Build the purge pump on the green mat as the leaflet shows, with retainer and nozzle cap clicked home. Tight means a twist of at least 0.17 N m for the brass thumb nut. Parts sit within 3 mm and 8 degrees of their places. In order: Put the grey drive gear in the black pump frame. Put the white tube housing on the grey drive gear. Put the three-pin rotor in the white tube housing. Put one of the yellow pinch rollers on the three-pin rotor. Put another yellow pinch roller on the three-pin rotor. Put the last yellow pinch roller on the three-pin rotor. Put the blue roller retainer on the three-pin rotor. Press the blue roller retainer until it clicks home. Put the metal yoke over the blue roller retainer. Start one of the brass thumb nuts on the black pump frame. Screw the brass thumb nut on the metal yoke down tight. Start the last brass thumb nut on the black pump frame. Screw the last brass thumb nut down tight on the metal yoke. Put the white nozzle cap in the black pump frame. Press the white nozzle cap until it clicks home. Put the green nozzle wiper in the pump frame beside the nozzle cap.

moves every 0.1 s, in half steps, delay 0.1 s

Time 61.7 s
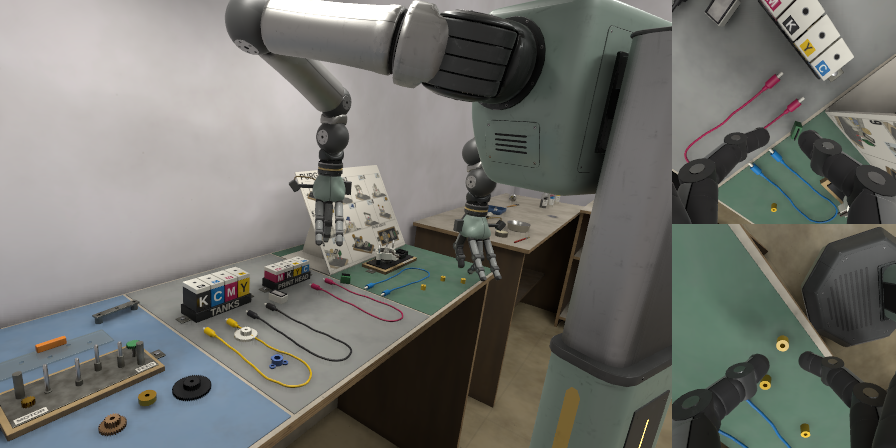C515 R602595510500600500531500405024t500479645i523598633m500520647r477598633e654487548 L503571489500600500492500600023t500521645i523397629m500480647r477398629e469465434

hold
hold
hold
Ri500504496r500504496
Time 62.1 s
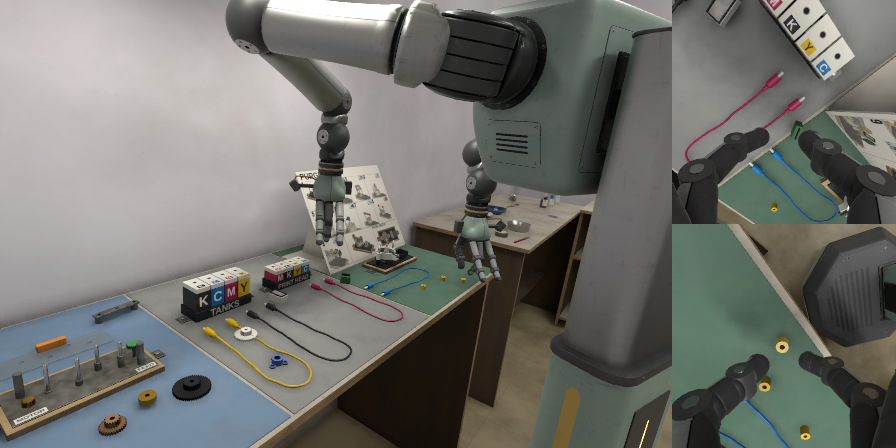C515 R602595510500600500531500405024t500479645i523598633m500520647r477598633e654488548 L503571489500600500492500600023t500521645i523397629m500480647r477398629e469465434

R500498497
R500500497
Rr500507494
Ri500504496
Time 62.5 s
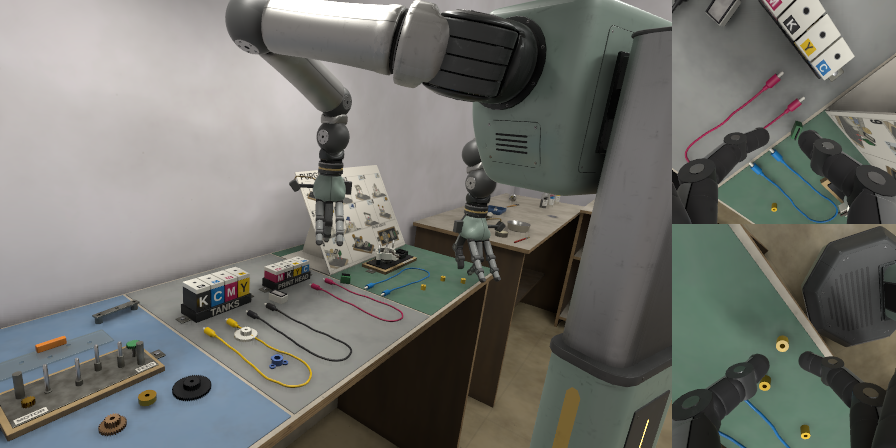C515 R602596510500600500531500405024t500479645i523598633m500520647r477598633e654488548 L503571489500600500492500600023t500521645i523397629m500480647r477398629e469465434

R501498498r500504496
Rr500501499
R500504500
R500514500i500504496r500503497
